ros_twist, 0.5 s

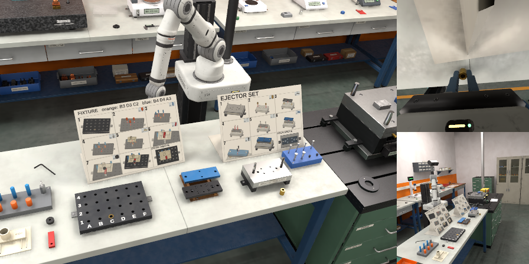R 293 -339 25, 0 0 -100, 1 -100 0, 18. Base. Camera 1645 -669 1150, -72 29 -63, 32 95 8

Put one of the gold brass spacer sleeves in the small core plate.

twist: {linear: {x: 0.001, y: -0.001, z: 0.139}, angular: {x: 0.00, y: 0.00, z: -0.11}}
gripper: {position: 0.000}
cmd_vel: {linear: {x: 0.000, y: 0.000}, angular: {z: 0.000}}
